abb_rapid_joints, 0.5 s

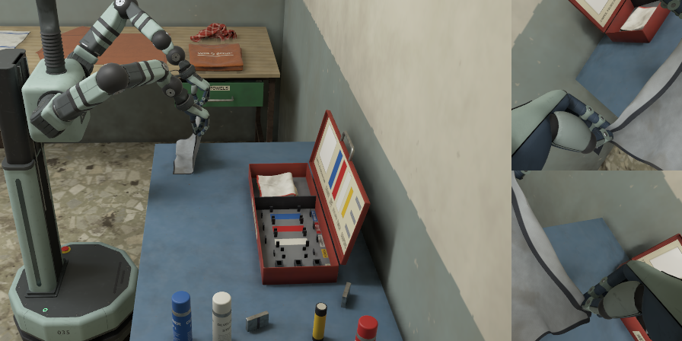R joints 131 23 60 104 55 -2 -20, 534 -82 157, -5 1 -100, 98 19 -5, 0, tips 13 33 105, 17 40 105, 3 43 106, -11 38 102. L joints 142 22 45 106 43 -6 -17, 537 113 171, -4 -1 -100, -99 16 3, 0, tips 13 -30 105, 18 -42 105, 3 -40 105, -11 -39 103. Torso joints 661. Base. Camera 590 -1962 1132, 7 85 -52, 100 -6 3
T_ROB_R: MoveAbsJ [131.2,23.4,59.7,103.8,55.4,-1.8,-19.8], vmax, fine, tool0;
T_ROB_R: g_MoveTo 0.0;
T_ROB_R: Set_thumb [13.1,32.6,105.4];
T_ROB_R: Set_index [17.4,40.4,104.9];
T_ROB_R: Set_middle [2.9,42.9,106.0];
T_ROB_R: Set_ring [-10.8,37.9,102.1];
T_ROB_L: MoveAbsJ [142.2,22.1,44.7,106.5,43.2,-6.5,-16.8], vmax, fine, tool0;
T_ROB_L: g_MoveTo 0.0;
T_ROB_L: Set_thumb [12.8,-30.4,104.6];
T_ROB_L: Set_index [17.6,-41.7,105.3];
T_ROB_L: Set_middle [3.2,-40.4,105.1];
T_ROB_L: Set_ring [-10.6,-38.7,102.8];
Set_torso [660.9];
Set_base [0.0,0.0,0.0];

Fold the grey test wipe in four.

T_ROB_R: MoveAbsJ [127.6,21.9,57.8,100.0,52.5,0.6,-21.6], vmax, fine, tool0;
T_ROB_R: Set_thumb [16.2,61.3,91.8];
T_ROB_R: Set_index [15.9,25.2,97.8];
T_ROB_R: Set_middle [4.0,33.6,101.2];
T_ROB_R: Set_ring [-10.8,37.8,102.0];
T_ROB_L: MoveAbsJ [137.4,20.3,43.1,102.2,40.7,-4.1,-18.7], vmax, fine, tool0;
T_ROB_L: Set_thumb [15.7,-55.2,93.6];
T_ROB_L: Set_index [16.0,-26.9,98.4];
T_ROB_L: Set_middle [4.0,-34.1,101.4];
T_ROB_L: Set_ring [-10.4,-38.0,102.4];
Set_base [0.0,-0.1,0.0];
